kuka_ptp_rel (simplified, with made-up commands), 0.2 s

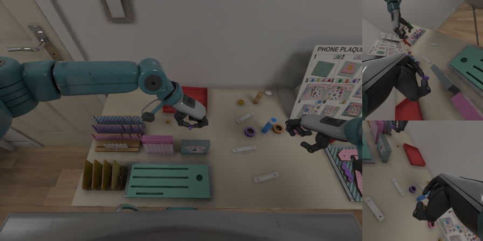R joints -39 68 29 131 68 -50 -2, 344 -351 937, 0 0 -100, 87 50 0, 13, tips 18 27 106, 18 66 108, 6 44 74. L joints 82 23 -96 98 90 -46 -25, 400 -33 926, 1 -1 -100, 9 100 -1, 3, tips 18 -33 106, 18 -58 108, 6 -44 63. Torso joints 345. Base. Head 0 57. Camera 125 2 1387, 54 0 -84, 0 -100 0

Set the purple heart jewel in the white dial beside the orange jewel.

R: PTP_REL {A1 0.23, A2 0.29, A3 -0.32, A4 0.01, A5 -0.17, A6 0.06, A7 0.38}
R: GRIP(12.9)
L: PTP_REL {A1 -0.07, A2 0.10, A3 0.06, A4 -0.12, A5 0.20, A6 -0.01, A7 -0.31}
L: GRIP(0.0)
SET_base({forward -1.9, left -13.2, turn_left 0.00})
